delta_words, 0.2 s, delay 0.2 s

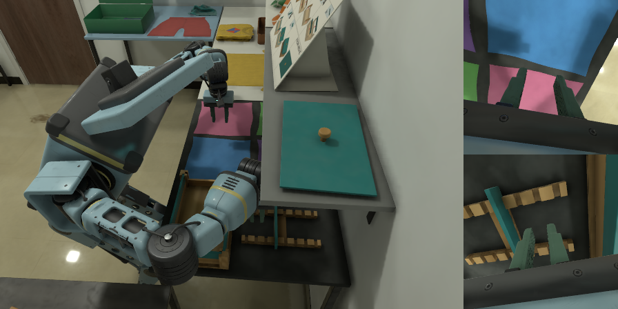R 58 840 577, 8 100 -2, -99 8 10, 20. L -66 778 1007, 0 100 0, -100 0 10, 40. Base. Camera 910, -2 70 72, 100 3 0

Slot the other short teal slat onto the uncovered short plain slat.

R right 54 down 8 away 4 tipaway 1 tipleft 4 L right 0
